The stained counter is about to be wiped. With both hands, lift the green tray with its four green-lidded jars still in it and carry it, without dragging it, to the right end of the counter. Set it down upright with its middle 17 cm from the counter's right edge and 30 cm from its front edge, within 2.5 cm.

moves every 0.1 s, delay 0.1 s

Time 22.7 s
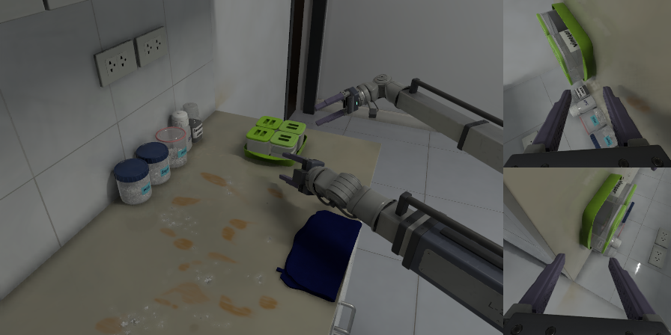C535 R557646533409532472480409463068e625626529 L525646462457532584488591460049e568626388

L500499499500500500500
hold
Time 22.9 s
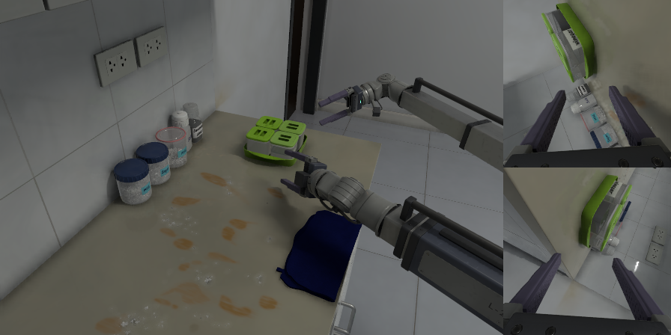C535 R561645535409530471481408465080e627626530 L526645458457529585488592463071e568626386

R500498500
hold
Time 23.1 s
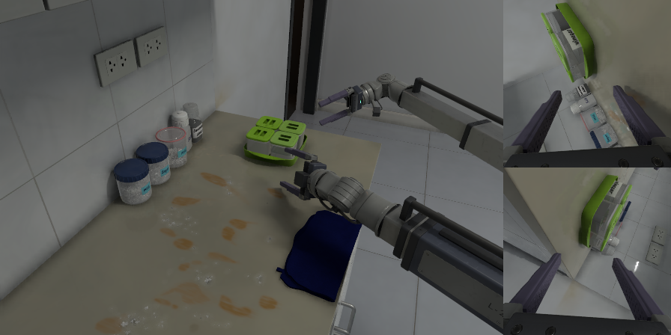C535 R561645535409530471481408465080e627626530 L526645459457530585489592462080e568626386

hold
hold
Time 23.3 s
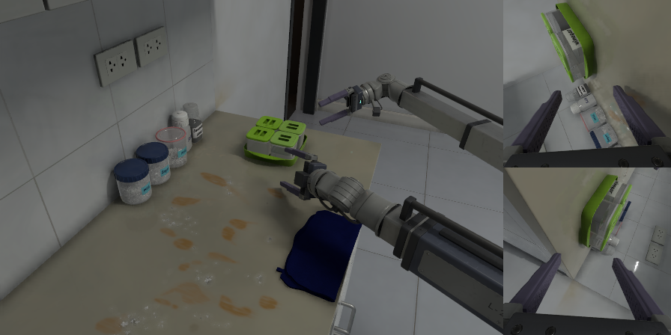C535 R561645535409530471481408465080e627626530 L526645459457530585489592462080e568626386

R500499499 L500499499
hold
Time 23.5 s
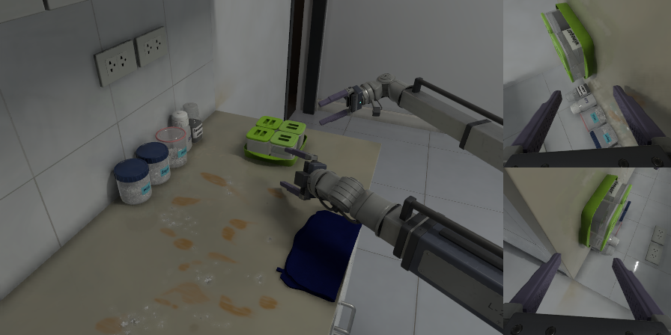C535 R561645535409530471481408465080e627626530 L526645459457530585489592462080e568626386

hold
hold
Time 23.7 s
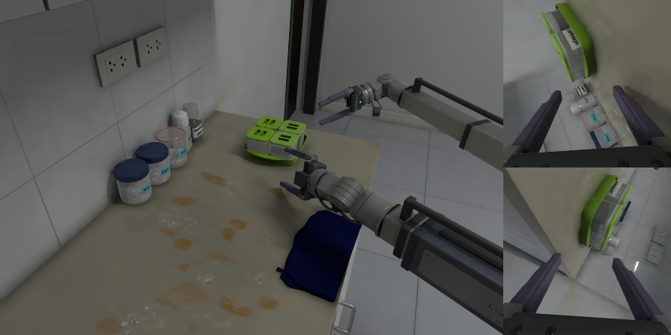C535 R560645535409530471481408465080e627626530 L526645458457530585489592462080e568626386

hold
hold
